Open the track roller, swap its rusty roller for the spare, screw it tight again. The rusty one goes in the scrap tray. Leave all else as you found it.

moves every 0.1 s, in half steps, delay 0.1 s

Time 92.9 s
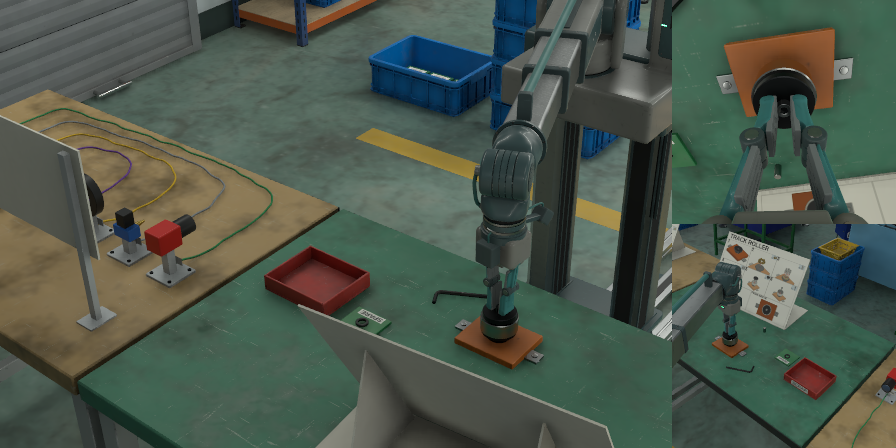C531 R554744584500600500584500445011e562688607

R500500500500344500500
R500500498500344500500
R500500498500344500500
R500500498500344500500
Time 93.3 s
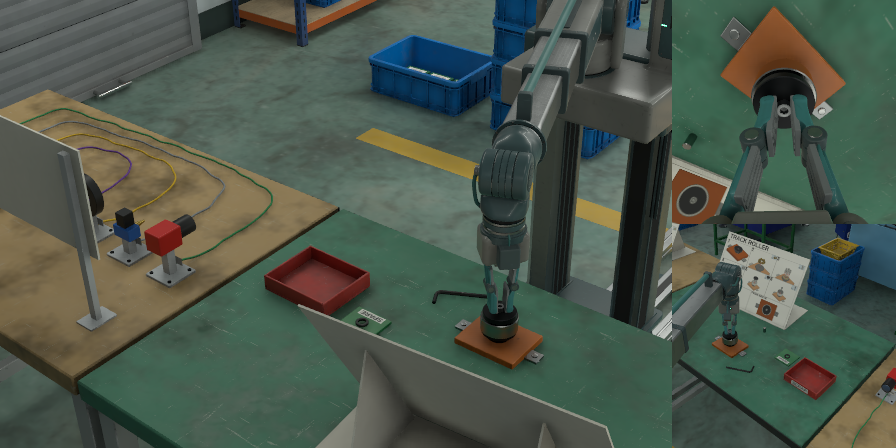C531 R554744584500600500595500531011e562688607

R500500500500344500500
R500500500500344500500
R500500500500344500500
R500500500500344500500
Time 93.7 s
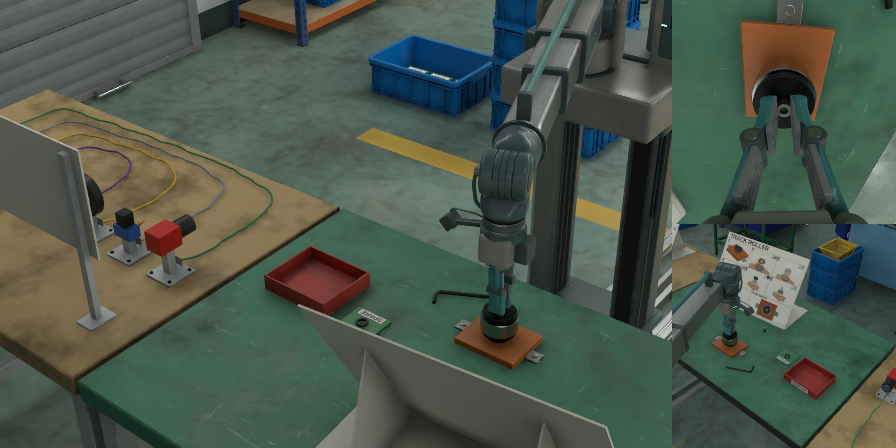C531 R554744584500600500535500594011e562688607

R500500500500344500500
R500500500500346500500
R500500500500358500500
R500500500500376500510
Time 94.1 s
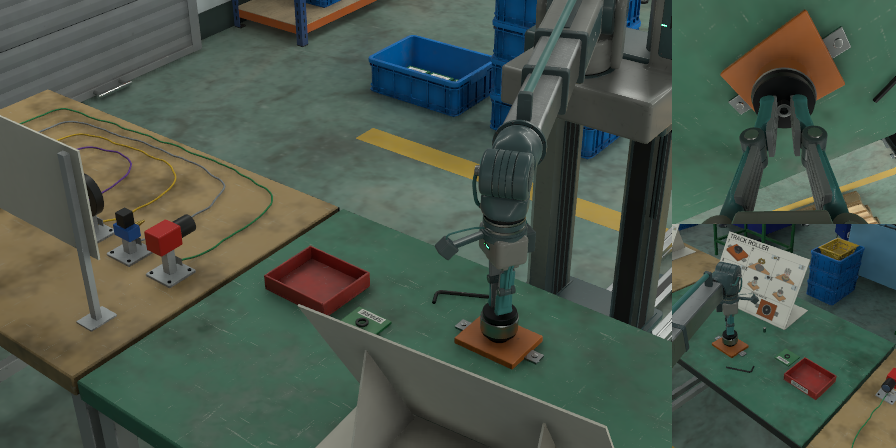C531 R554744584500600500451500587011e562688607

R500500500500402500508
R500500500500436500500
R500502500500508500500
R500502500500578500500
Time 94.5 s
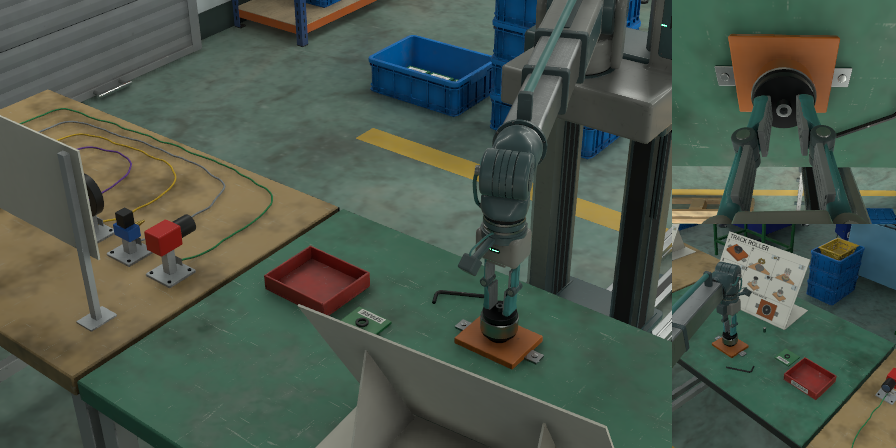C531 R554744584500600500424500565019e562688607

R500500500500628500500
R500500500498648500500
R500500500498654500500
R500500500500656500500
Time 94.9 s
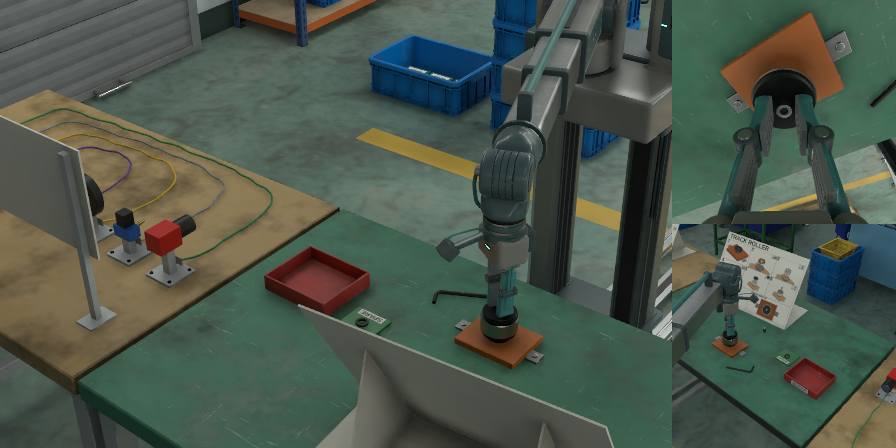C531 R554744584500600500485500599019e562688607

R500500500500656500500
R500500500500656500500
R500500500500656500500
R500500500500656500500
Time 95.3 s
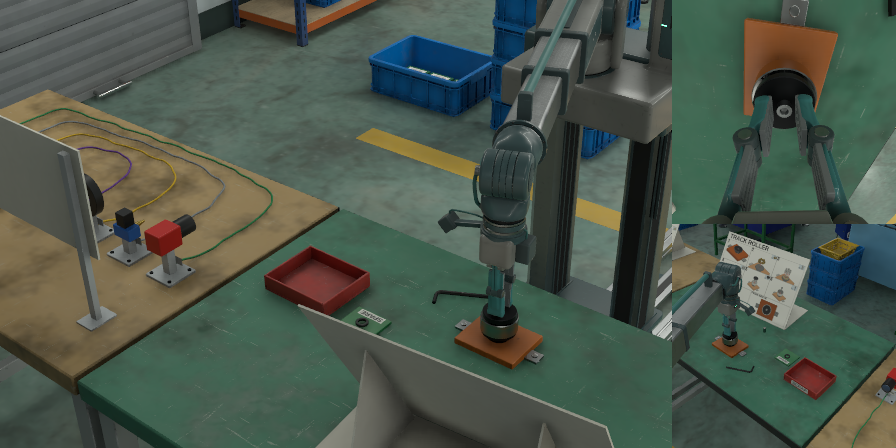C531 R554744584500600500568500573019e562688607

R500500500500658500500
R500500500500658500500
R500500500500656500500
R500500500500656500500
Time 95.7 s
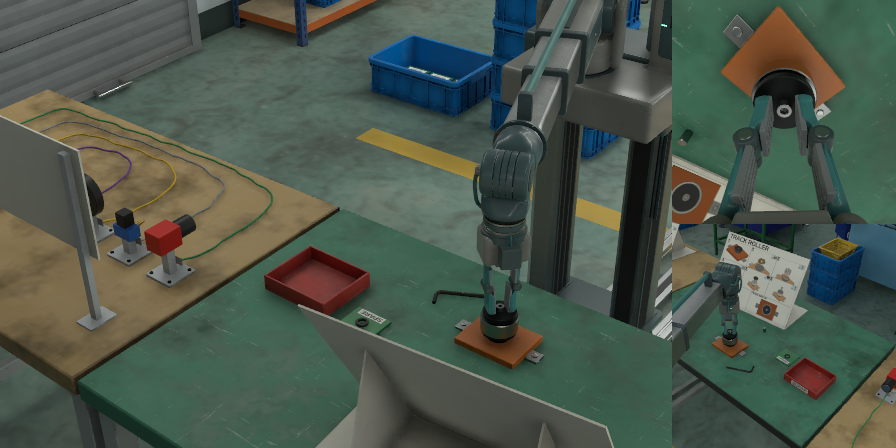C531 R554744584500600500600500492019e562688607

R500500500500656500500
R500500500500656500500
R500500500500656500500
R500500500498656500500
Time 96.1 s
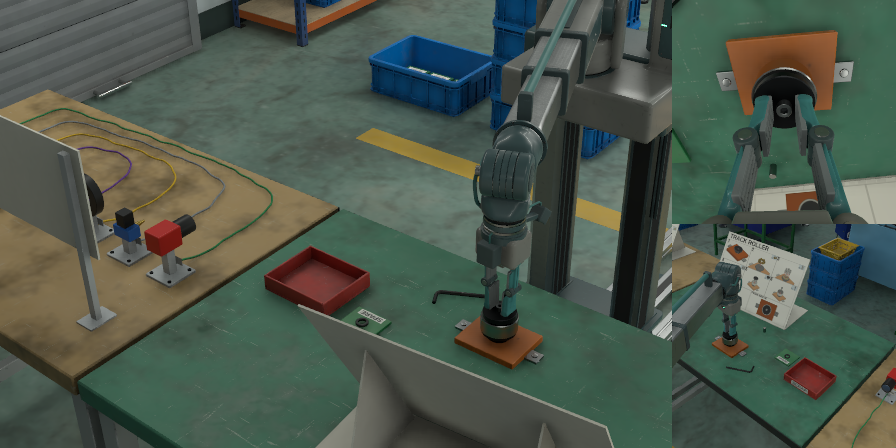C531 R554744584500600500556501417019e562688607

R500500500498656500500
R500500500500656500500
R500500500500656500500
R500500500500658500500
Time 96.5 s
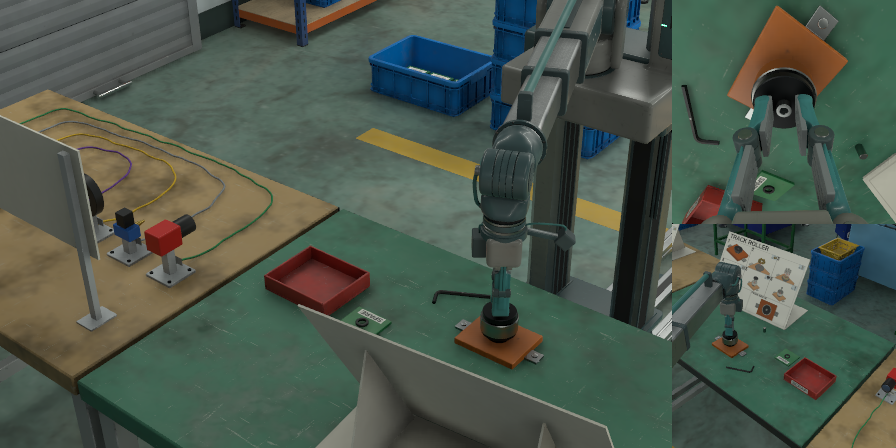C531 R554744584500600500471500404019e562688607

R500500500500658500500
R500500500500656500500
R500500500500656500500
R500500500500648500487
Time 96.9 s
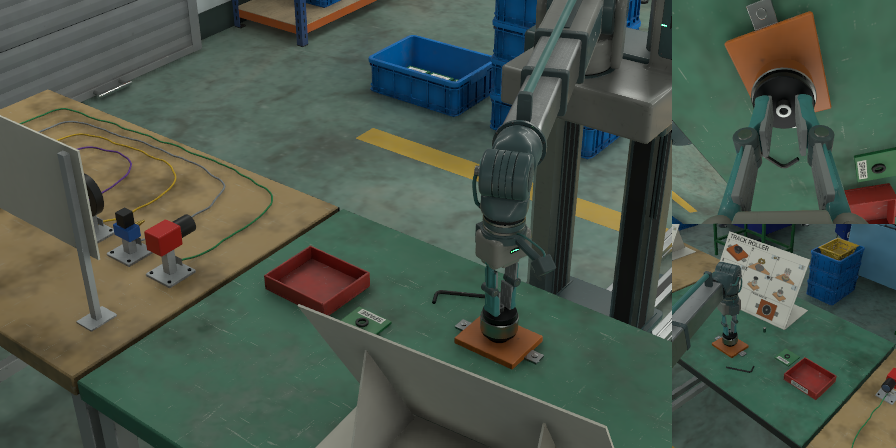C531 R554744584500600500407500463019e562688607

R500500500500606500500
R500500500500558500500
hold
hold
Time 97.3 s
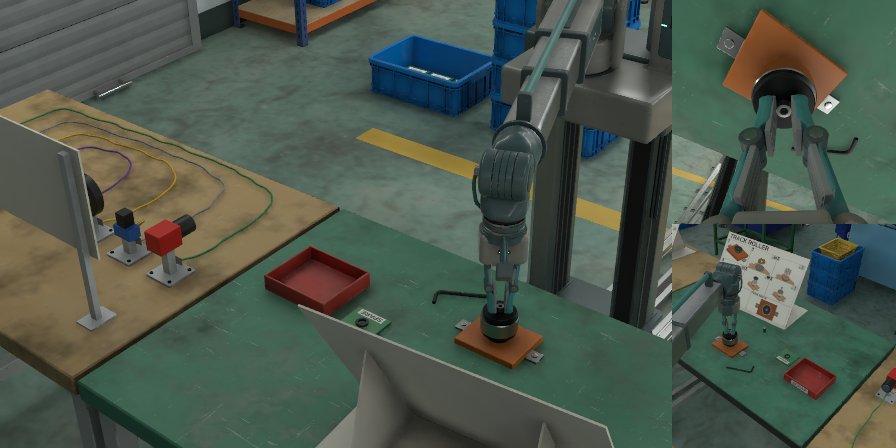C531 R554744584500600500400500509012e562688607

hold
hold
hold
R500500500500450500500
R500500500500400500500
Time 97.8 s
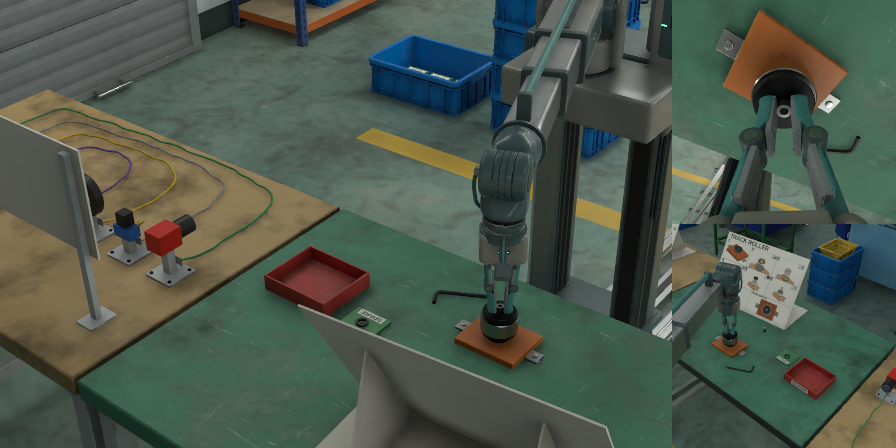C531 R554744584500600500400500504011e562688607

R500500500500362500500
R500500500500350500500
R500500500500346500500
R500500500500344500500
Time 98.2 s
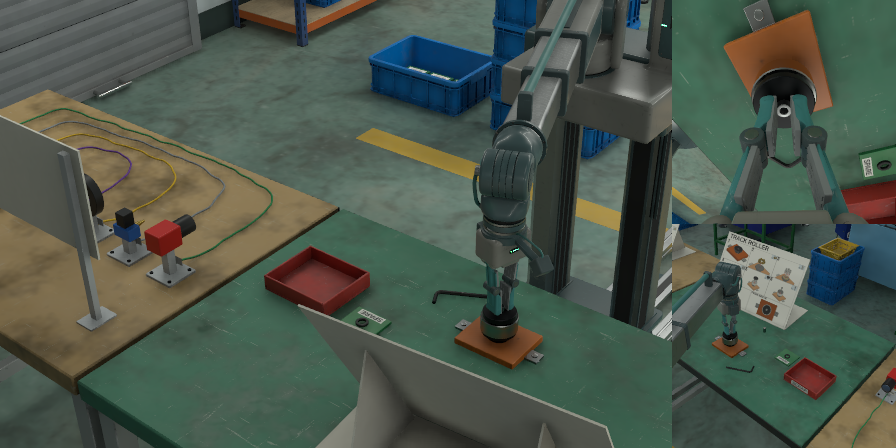C531 R554744584500600500428500430011e562688607

R500500500500344500500
R500500500500344500500
R500500500500344500500
R500500500500344500500
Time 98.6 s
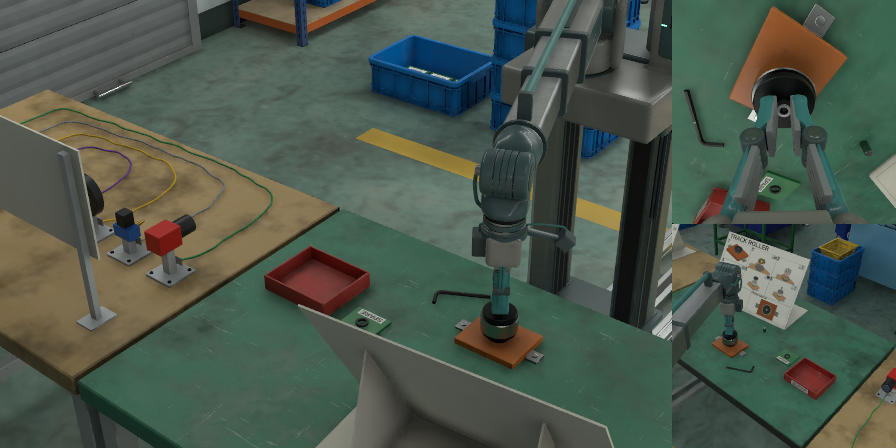C531 R554744584500600500510500400011e562688607

R500500500500344500500
R500500500500344500500
R500500500500344500500
R500500500500344500500
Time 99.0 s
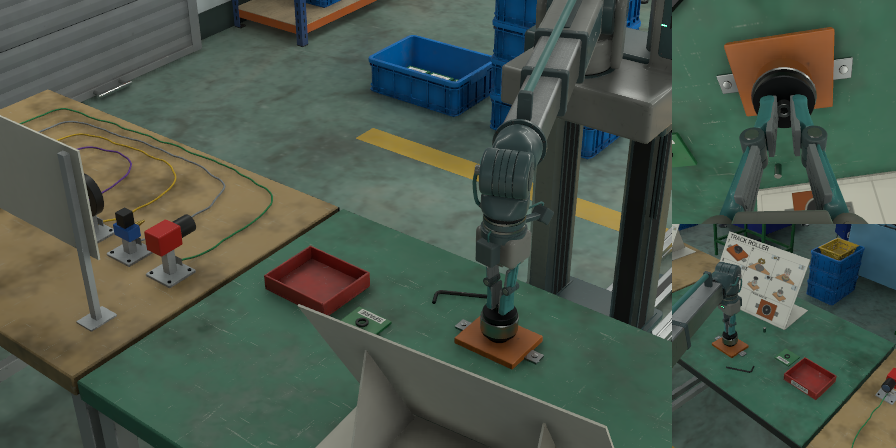C531 R554744584500600500584500445011e562688608

R500500500500344500500
R500500498500344500500
R500500498500344500500
R500500500500344500500
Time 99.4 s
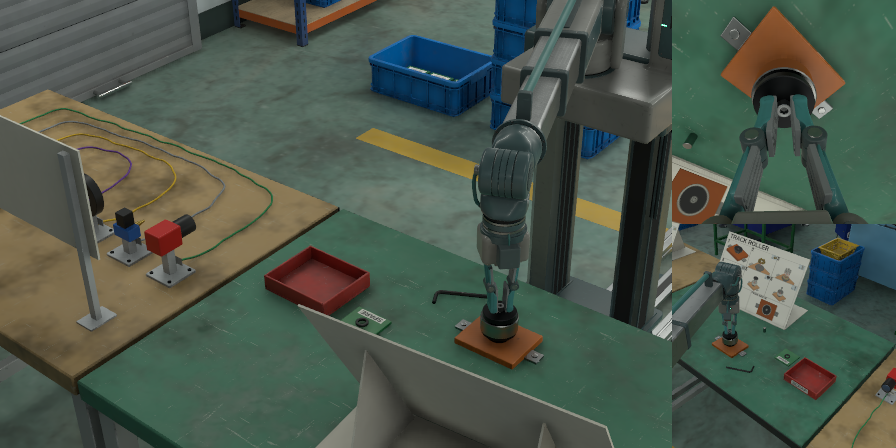C531 R554744584500600500595500531011e562688607

R500500500500344500500
R500500500500344500500
R500500500500342500500
R500500500500342500500
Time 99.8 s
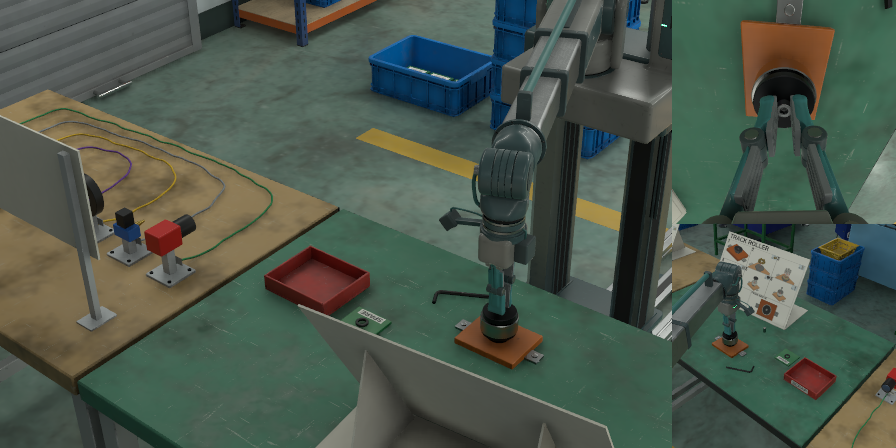C531 R554744584500600500535500594011e562688607

R500500500500344500500
R500500500498346500500
R500500500498358500500
R500500500500376500510
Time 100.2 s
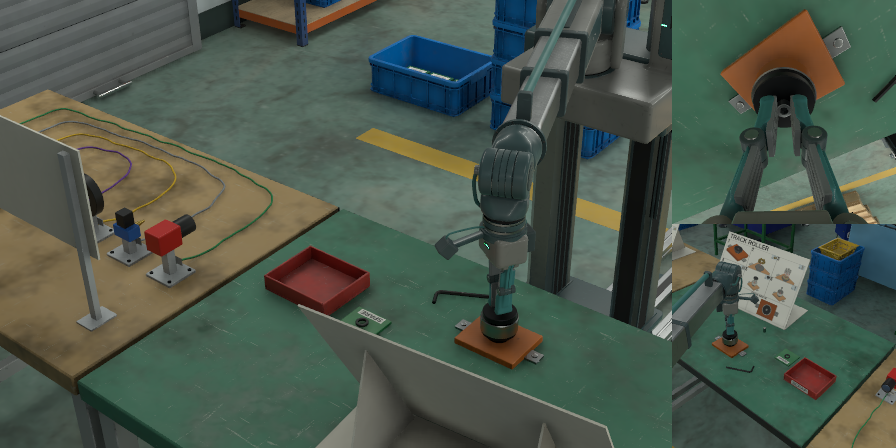C531 R554744584500600500443500582011e562688607

R500500500500404500508
R500500500500438500500
R500502500500508500500
R500500500500578500500
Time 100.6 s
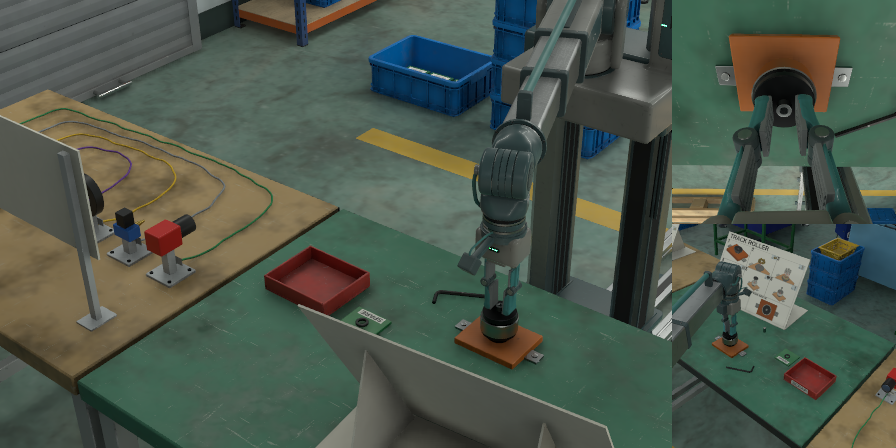C531 R554744584500600500421500561019e562688607

R500500500500628500500
R500500500500648500500
R500500500500654500500
R500500500500656500500
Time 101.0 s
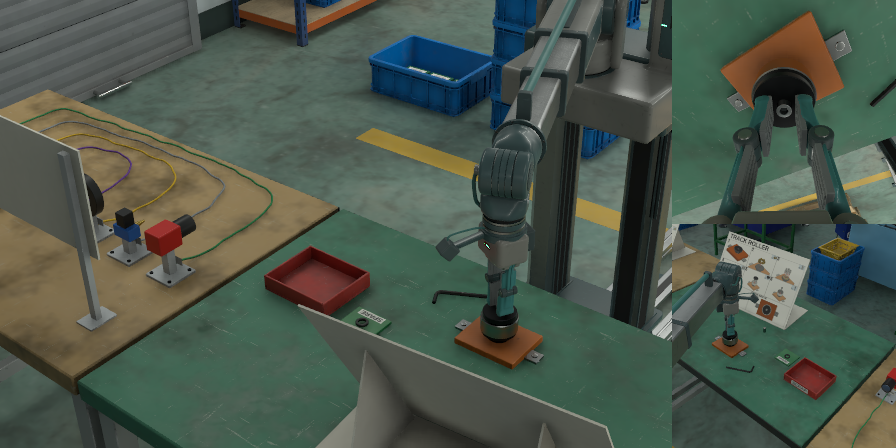C531 R554744584500600500486500599019e562688607

R500500500500656500500
R500500500500656500500
R500500500500656500500
R500500500500656500500
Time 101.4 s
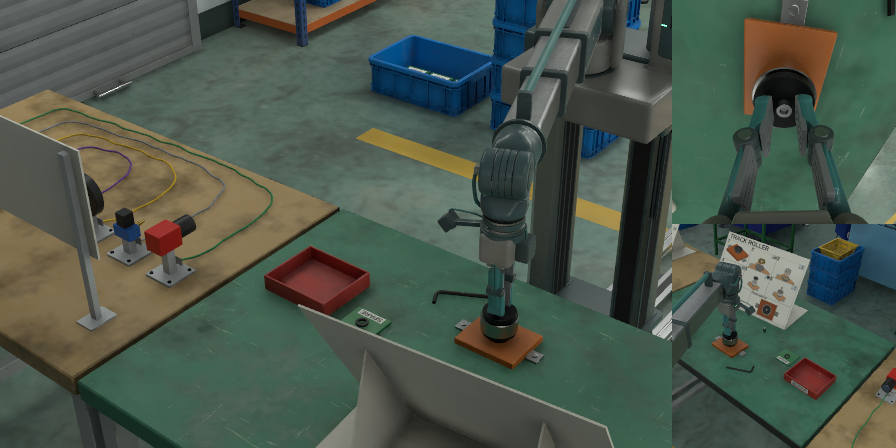C531 R554744584500600500568500573019e562688608

R500500500500656500500
R500500498500656500500
R500500498500656500500
R500500500500656500500
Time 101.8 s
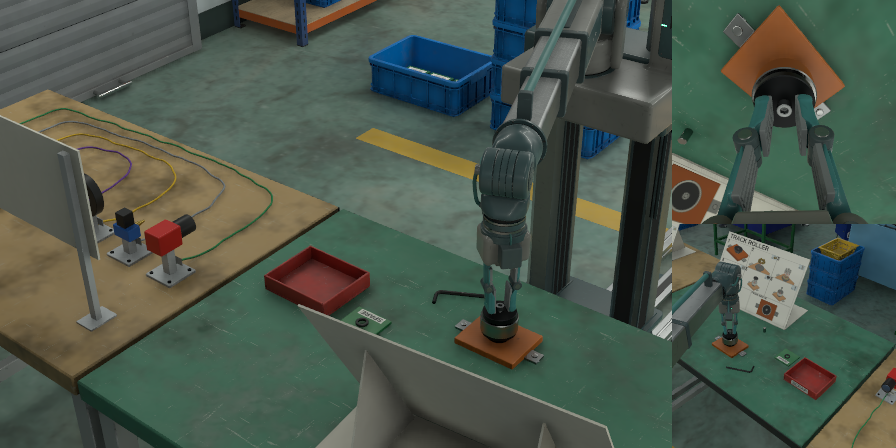C531 R554744584500600500600500493019e562688607

R500500500500658500500
R500500500500658500500
R500500500500656500500
R500500500500656500500
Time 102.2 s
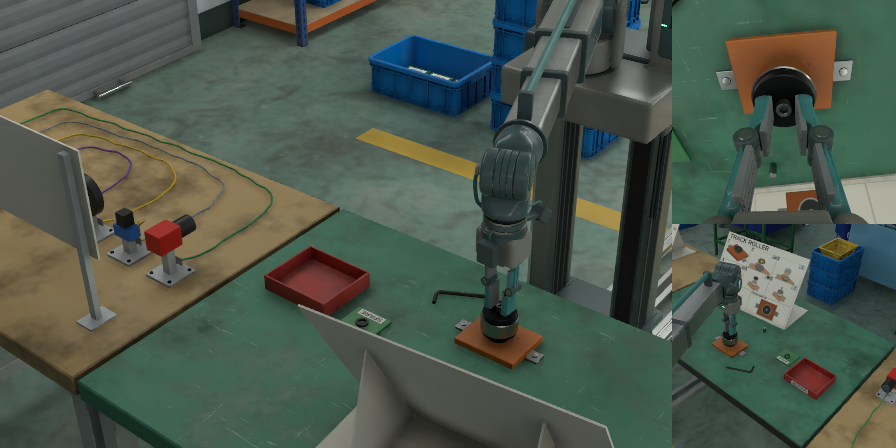C531 R554744584499600500556500417019e562688607

R500500500500656500500
R500500500500656500500
R500500500498656500500
R500500500498656500500
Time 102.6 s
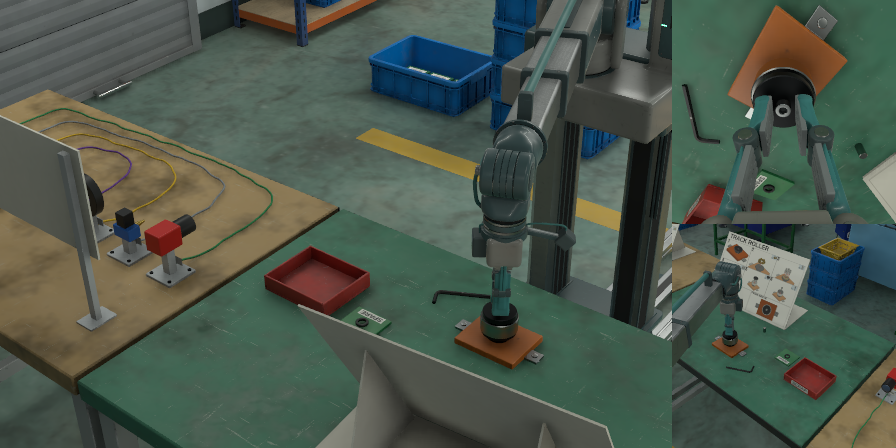C531 R554744584500600501471500404019e562688607

R500500500498656500500
R500500500500656500500
R500500500500656500500
R500500500500648500487
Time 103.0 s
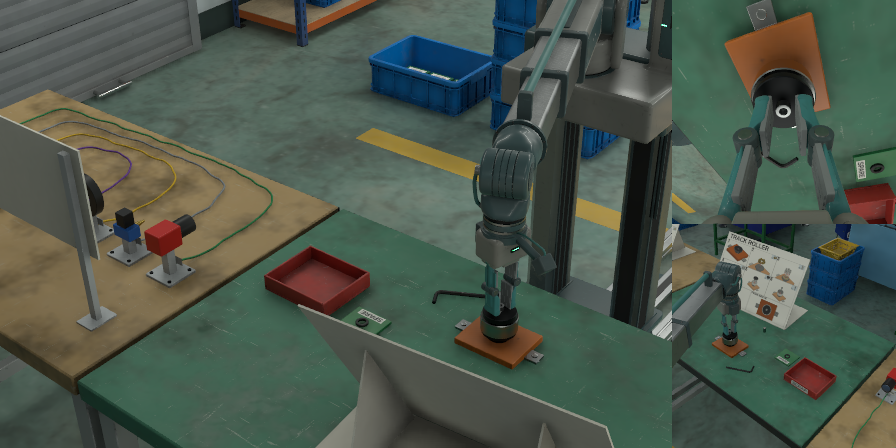C531 R554744584500600500407500463019e562688607

R500500500500608500500
hold
hold
R500500500500506500500
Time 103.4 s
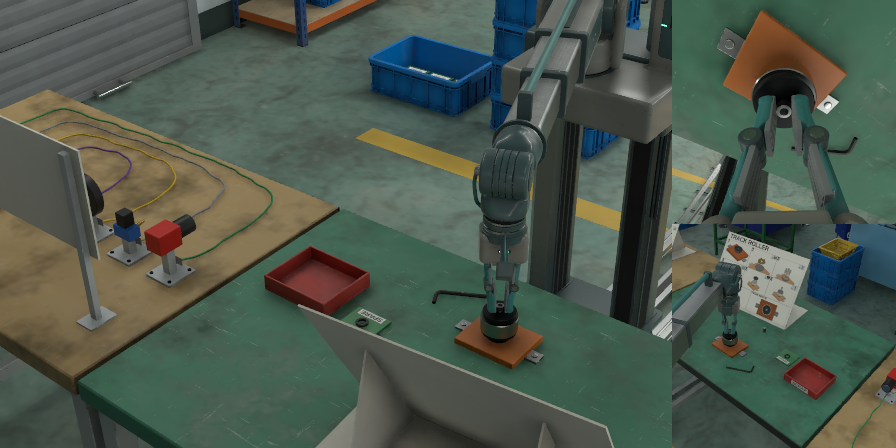C531 R554744584500600500400500509012e562688607

hold
hold
hold
R500500500500450500500
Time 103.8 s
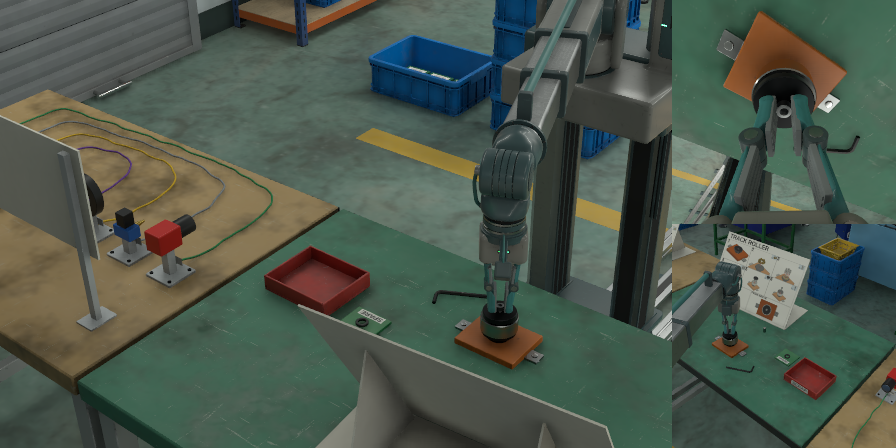C531 R554744584500600500400500509012e562688607

R500500500500400500500
R500500500500362500500
R500500500500350500500
R500500500500346500500
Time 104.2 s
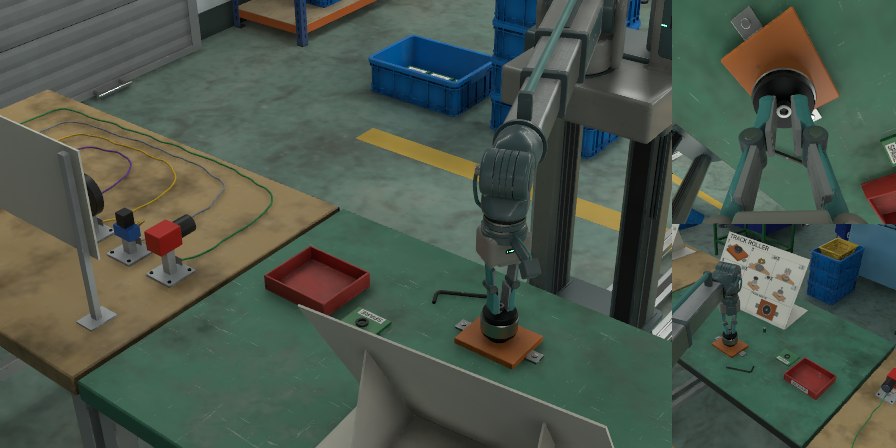C531 R554744584500600500415500448012e562688607

R500500500500344500500
R498500500500344500500
R498500500500344500500
R498500500500344500500
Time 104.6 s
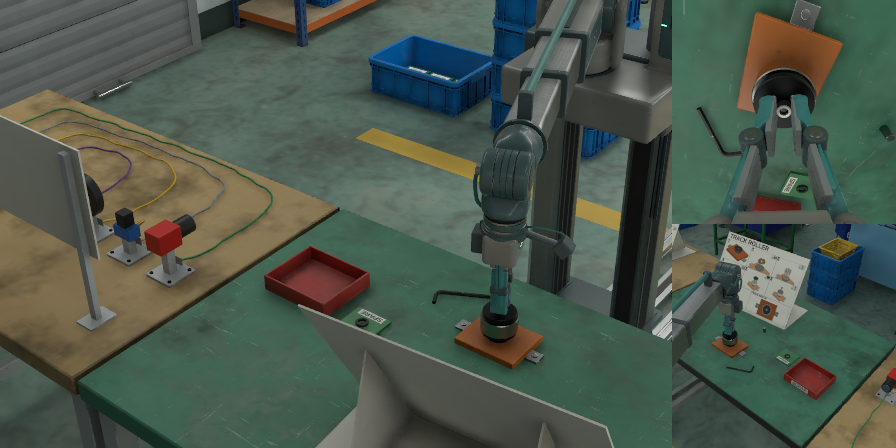C531 R554744584500600500487500401012e562688607

R498500500500344500500
R498500500500344500500
R498500498500344500500
R498500498500344500500
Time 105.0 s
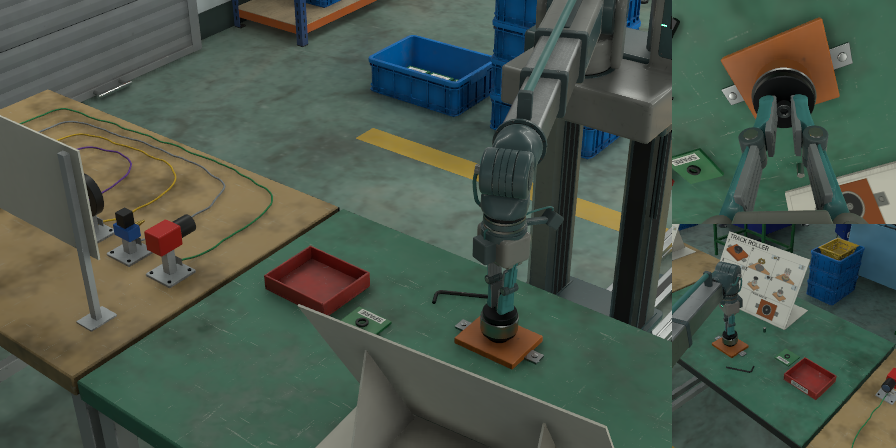C531 R554743584500600500569500428012e562688607

R498500498500344500500
R498500498500342500500
R500500498500342500500
R500500498498344500500
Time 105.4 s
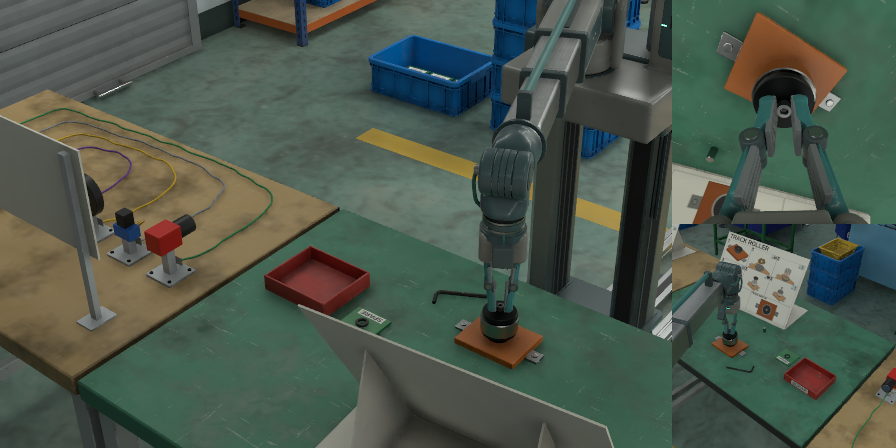C531 R554743584500600500600500510012e562688607

R500500498498344500500
R500500498498344500500
R500500498500344500500
R500500498500344500500
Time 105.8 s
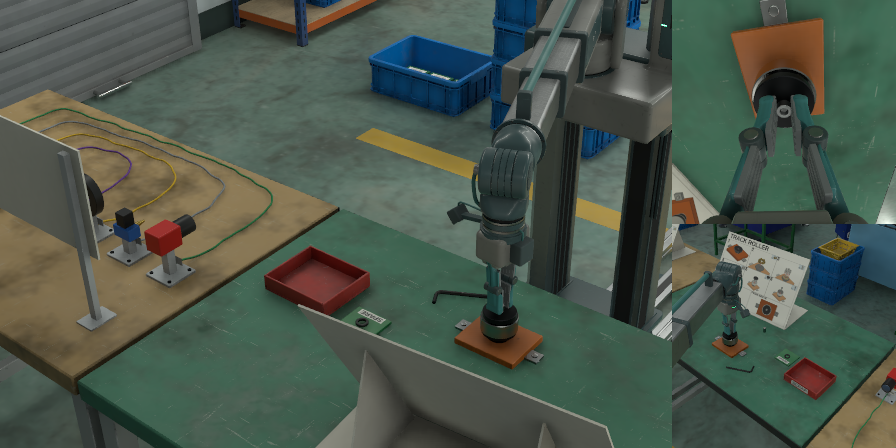C531 R554743584500600500555500584012e562688607

R500500498500344500500
R500500498498344500500
R500500500498346500500
R500500500498358500500
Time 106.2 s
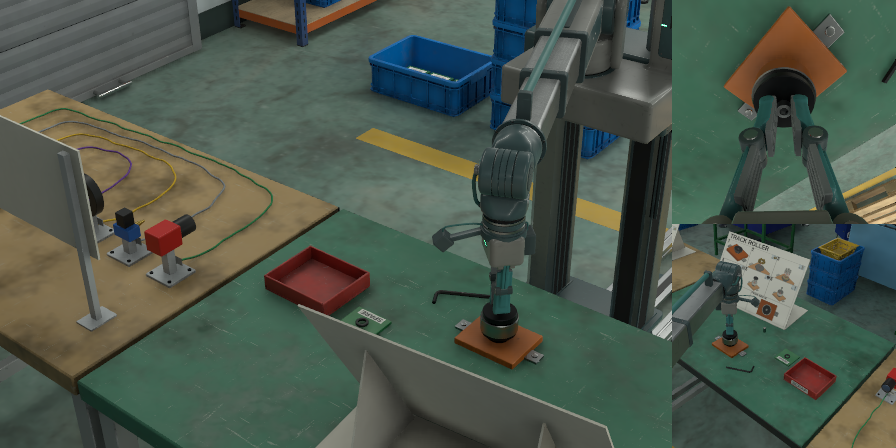C531 R554743584500600500469500595012e562688607

R500500500500376500510
R500500500500404500507
R500500500500438500500
R500500500500508500500
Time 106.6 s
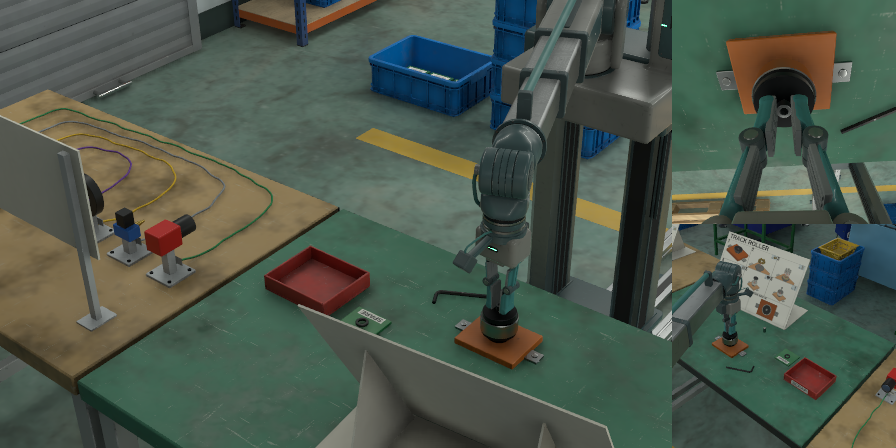C531 R554743584500600500421500561018e562688607

R500500500500576500500
R500500500500626500500
R500500500500648500500
R500500500500654500500
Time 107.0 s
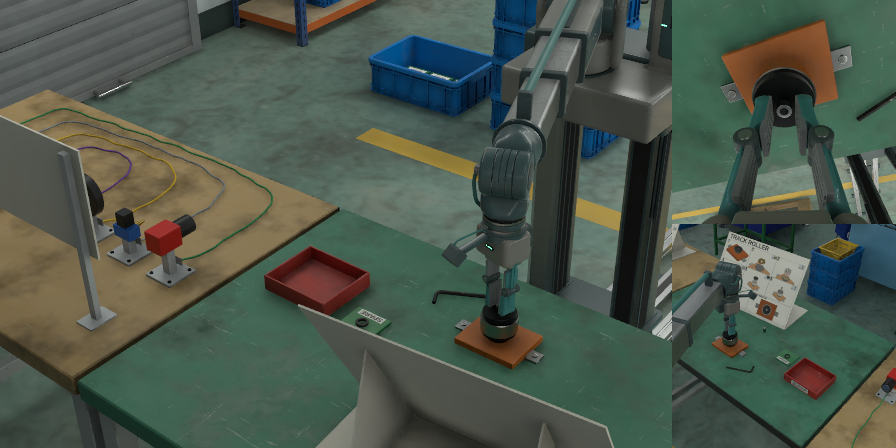C531 R554743584500600500464500593019e562688607

R500500500500656500500
R500500500500656500500
R500500500500658500500
R500500500500658500500
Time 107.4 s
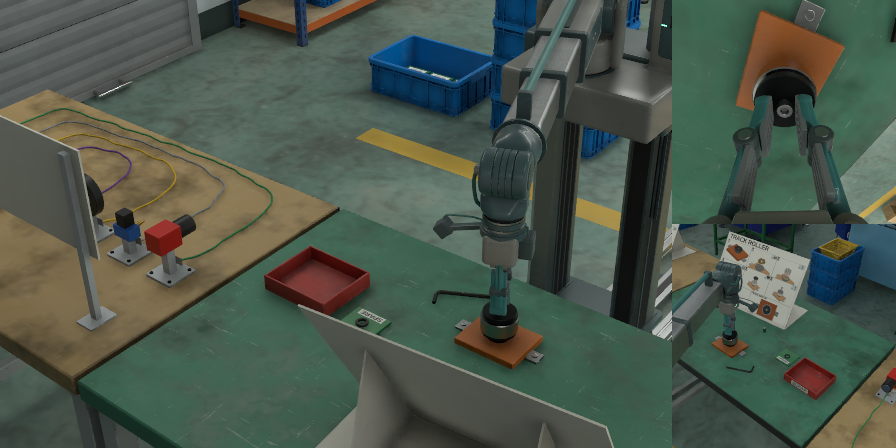C531 R554743584500600500550500587019e562688607

R500500500500656500500
R500500500500656500500
R500500500500656500500
R500500500500656500500
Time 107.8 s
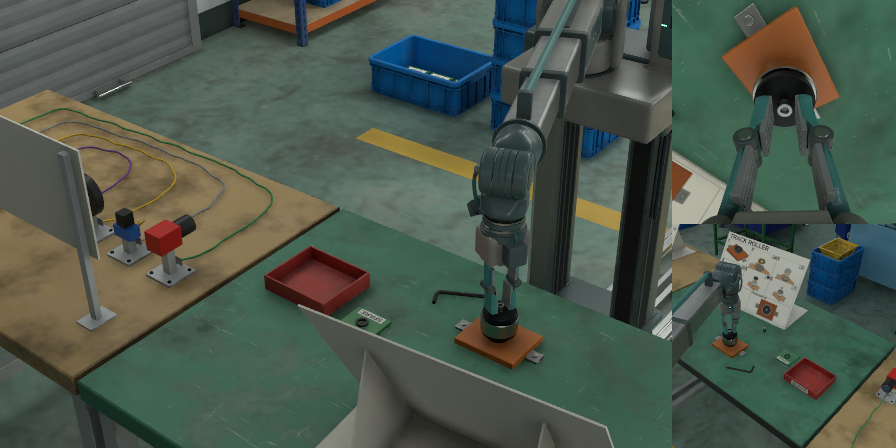C531 R554743584500600500599500515019e562688607

R500500500500656500500
R500500500500656500500
R500500500500656500500
R500500500500656500500
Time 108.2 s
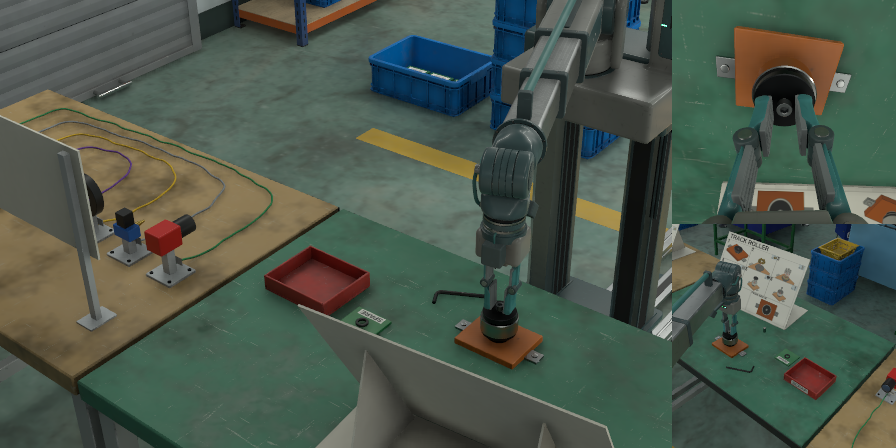C531 R554743584500600500573500432019e562688607

R500500500500656500500
R500500500500658500500
R500500500500658500500
R500500500500656500500
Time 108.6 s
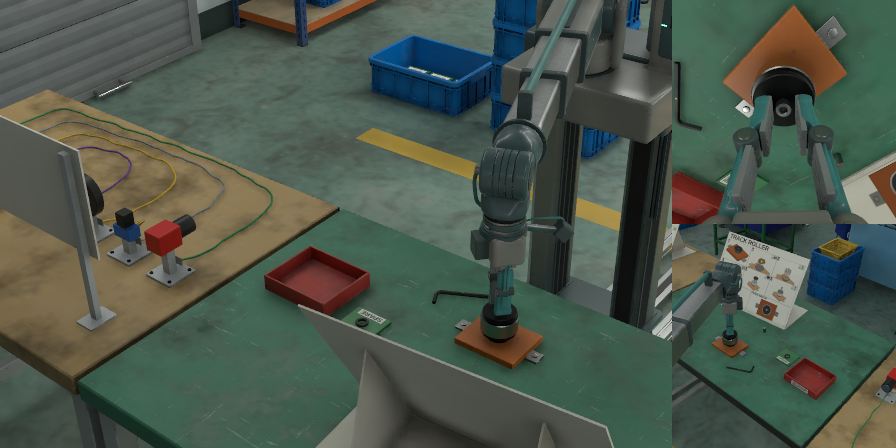C531 R554743584500600500492500400019e562688607

R500500500500656500500
R500500500500656500500
R500500500500656500500
R500500500498656500500
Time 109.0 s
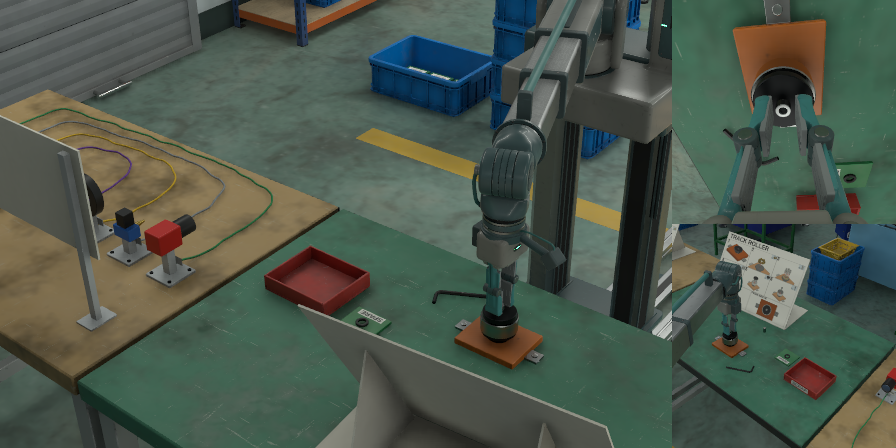C531 R554743584500600501412500453019e562688607

R500500500500648500487
R500500500500606500500
R500500500500558500500
hold
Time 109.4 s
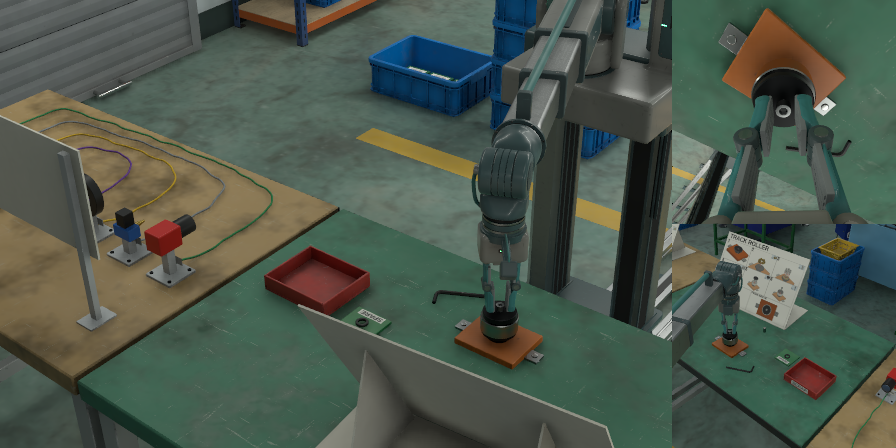C531 R554743584500600500400500507013e562688607

R500500500
R500500500500502500500
hold
hold
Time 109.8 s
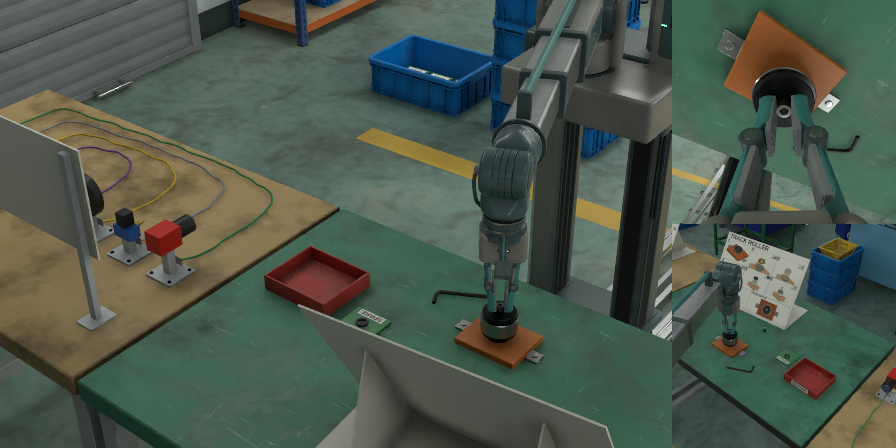C531 R554743584500600500400500510012e562688607

hold
R500500500500450500500
R500500500500400500500
R500500500500362500500
R500500500500350500500
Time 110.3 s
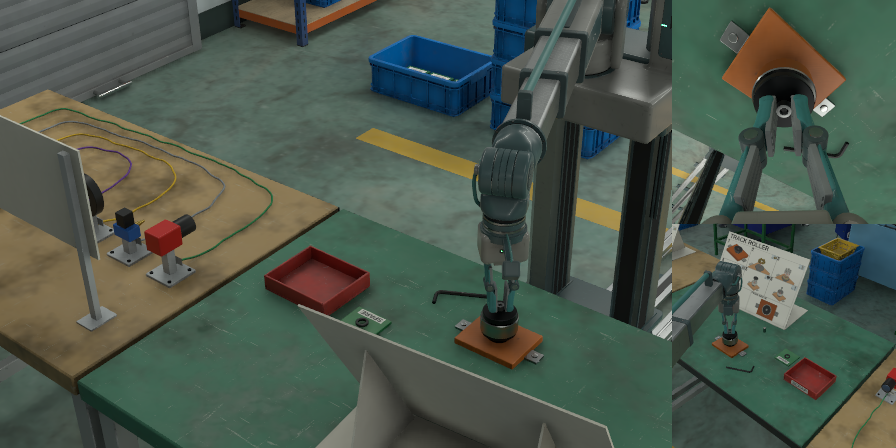C531 R554743584500600500403500478012e562688607

R500500500500346500500
R500500500500344500500
R500500500500344500500
R498500500500344500500
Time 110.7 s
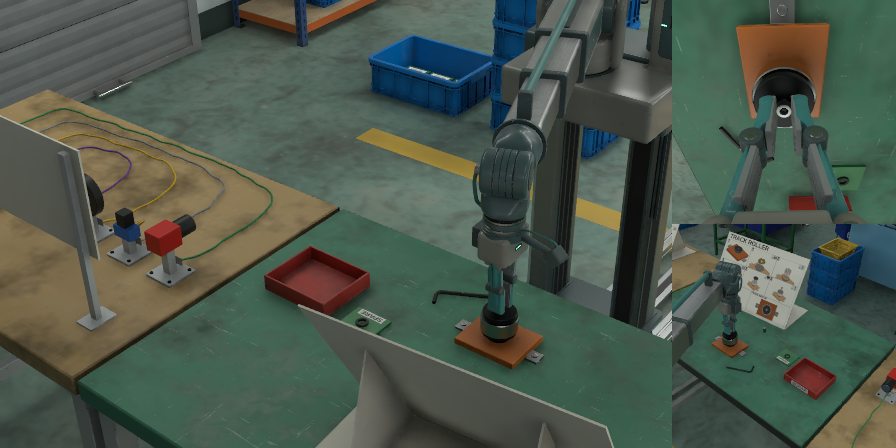C531 R554743584500600500455500411012e562688607

R498500500500344500500
R498500500500344500500
R498500500500344500500
R498500498500342500500
